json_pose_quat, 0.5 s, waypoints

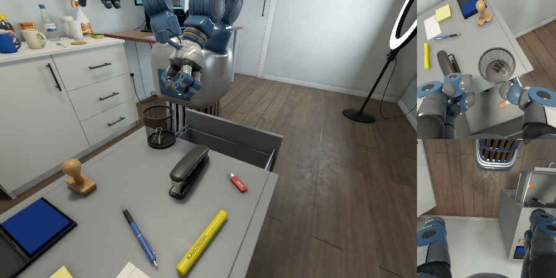R 410 -91 568, 0 0 -100, 0 100 0, 115, tips 0 -72 116, 15 70 117, -15 70 117. L 499 265 389, 60 -7 -80, -33 -93 -17, 32, tips 0 28 108, 15 -27 109, -15 -27 110. Camera 879 565 569, -72 -38 -58, -48 88 3
{"right": {"position": [0.410, -0.091, 0.568], "rotation": [0.001, 0.000, -1.000, 0.000], "gripper": 0.115, "thumb": [0.000, -0.072, 0.116], "index": [0.015, 0.070, 0.117], "middle": [-0.015, 0.070, 0.117]}, "left": {"position": [0.499, 0.265, 0.389], "rotation": [0.027, -0.930, 0.187, -0.317], "gripper": 0.032, "thumb": [0.000, 0.028, 0.108], "index": [0.015, -0.027, 0.109], "middle": [-0.015, -0.027, 0.110]}}

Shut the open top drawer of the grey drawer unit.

{"right": {"position": [0.411, -0.091, 0.568]}, "left": {"position": [0.389, 0.340, 0.359], "rotation": [0.019, -0.932, 0.118, -0.342], "gripper": 0.021, "thumb": [0.000, 0.023, 0.108], "index": [0.015, -0.022, 0.109], "middle": [-0.015, -0.022, 0.110]}}
